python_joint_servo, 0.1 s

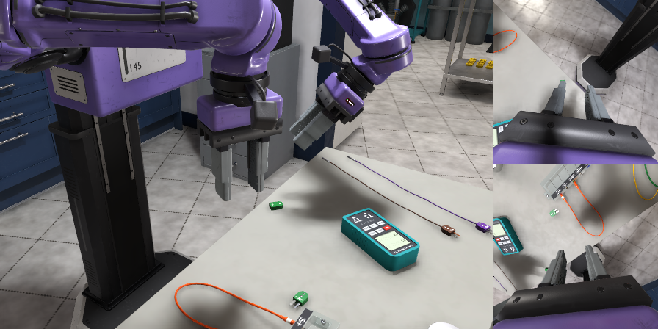R joints 118 50 66 91 74 107 32, 541 -269 974, -1 0 -100, -48 -88 0, 38. L joints 117 0 34 61 36 -101 90, 500 -10 937, -53 -39 -76, -59 80 0, 38. Torso joints 687. Camera 819 -672 1267, -49 73 -47, 83 56 0
right.servo_j([2.051, 0.871, 1.157, 1.596, 1.284, 1.861, 0.559])
right.gripper.move(0.038)
left.servo_j([2.050, -0.002, 0.599, 1.071, 0.625, -1.757, 1.570])
left.gripper.move(0.038)
torso.move(0.687)

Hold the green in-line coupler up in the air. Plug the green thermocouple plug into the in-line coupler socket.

right.servo_j([1.995, 0.805, 1.149, 1.511, 1.305, 1.787, 0.134])
left.servo_j([1.958, 0.011, 0.614, 1.065, 0.675, -1.665, 1.561])
